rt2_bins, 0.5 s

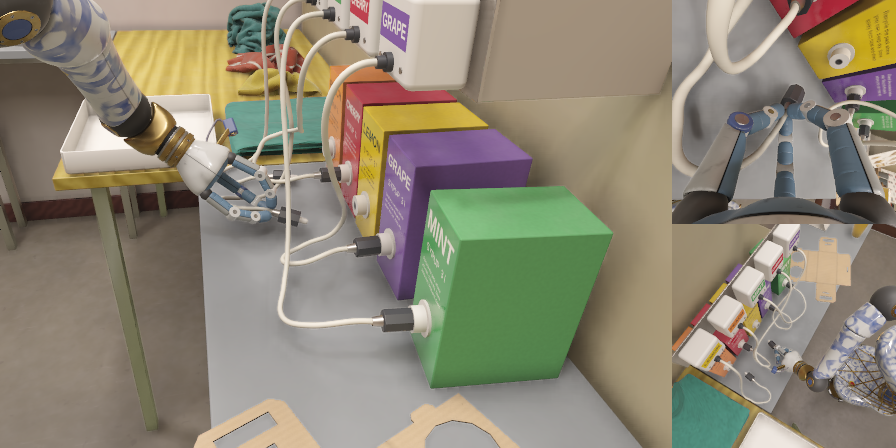R 542 395 43, 80 -9 -59, 20 -89 41, 6, tips 0 -8 148, 11 6 144, -9 7 148. Camera 603 -339 474, 6 85 -53, 100 -5 4

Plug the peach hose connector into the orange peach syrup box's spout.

0 121 130 129 131 126 129 254 128 128 128 128 128 128 128 128 128
